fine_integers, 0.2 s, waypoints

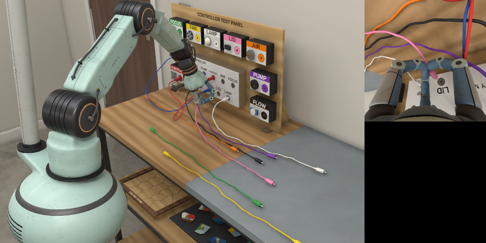R 618 200 67, 29 -17 -94, 86 47 18, 0, tips 0 0 131, 8 7 131, -9 5 131. Base. Camera -428 -1063 828, 53 72 -45, 79 -62 -7
61786,20030,6685,14614,23915,37,0,0,45,13118,810,744,13106,-874,507,13084,0,0,0

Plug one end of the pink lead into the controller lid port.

62011,20011,6563,14633,23868,41,582,0,1291,12065,-790,-459,11703,827,-446,11682,-7,-2,0
